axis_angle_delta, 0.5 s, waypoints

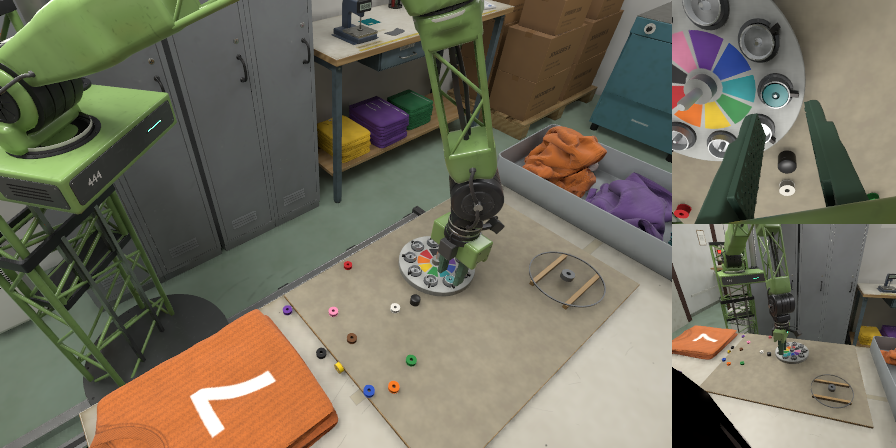R 882 46 58, 0 -1 -100, 76 -65 1, 33. Base. Camera 779 -555 741, -18 71 -68, 97 24 -1

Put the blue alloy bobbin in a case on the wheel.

position: -7.8 -16.5 0.2
base: 0.0 0.0 0.0
